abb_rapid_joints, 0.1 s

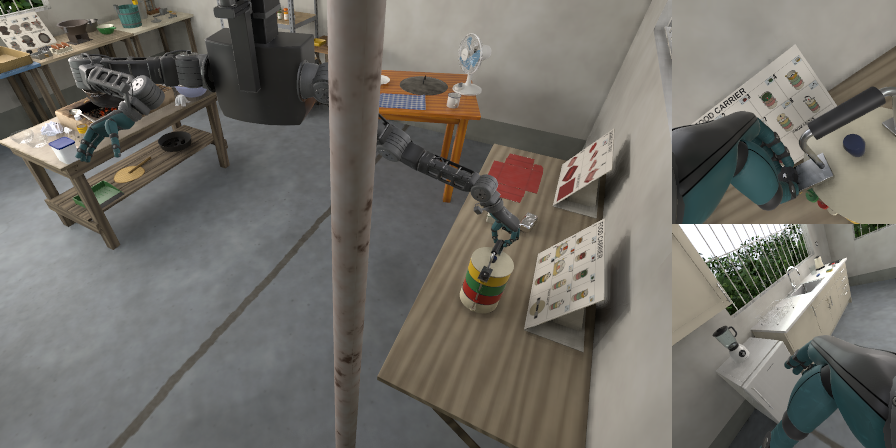R joints 98 69 -90 140 -141 103 -11, 503 -287 648, 81 17 -56, 13 -98 -12, 96, tips 15 -12 123, 21 106 124, 4 106 125, -13 107 122. L joints -19 38 64 55 26 -46 11, 116 907 233, 0 3 -100, -21 -98 -3, 17, tips 16 -29 124, 23 -61 125, 5 -61 125, -10 -43 56. Torso joints 604. Base. Camera 1248 593 1219, -72 -19 -66, -25 97 -1
T_ROB_R: MoveAbsJ [98.0,69.1,-90.2,140.4,-141.1,102.8,-11.0], vmax, fine, tool0;
T_ROB_R: g_MoveTo 96.0;
T_ROB_R: Set_thumb [15.0,-12.0,123.1];
T_ROB_R: Set_index [21.1,105.7,124.2];
T_ROB_R: Set_middle [3.9,106.2,125.3];
T_ROB_R: Set_ring [-12.5,106.7,121.6];
T_ROB_L: MoveAbsJ [-18.9,38.3,64.1,55.1,26.2,-45.6,11.0], vmax, fine, tool0;
T_ROB_L: g_MoveTo 16.8;
T_ROB_L: Set_thumb [16.1,-29.5,123.9];
T_ROB_L: Set_index [22.8,-61.4,125.3];
T_ROB_L: Set_middle [4.6,-61.2,125.0];
T_ROB_L: Set_ring [-10.0,-43.2,55.9];
Set_torso [604.4];
Set_base [0.0,0.0,0.0];

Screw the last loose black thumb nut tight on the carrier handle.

T_ROB_R: MoveAbsJ [98.0,69.0,-90.2,140.4,-141.2,102.8,-11.0], vmax, fine, tool0;
T_ROB_L: MoveAbsJ [-19.8,38.7,64.1,54.6,30.3,-45.0,6.1], vmax, fine, tool0;
T_ROB_L: g_MoveTo 2.0;
T_ROB_L: Set_thumb [15.5,-60.5,110.9];
T_ROB_L: Set_index [20.4,-44.0,118.3];
T_ROB_L: Set_middle [5.2,-46.1,117.8];
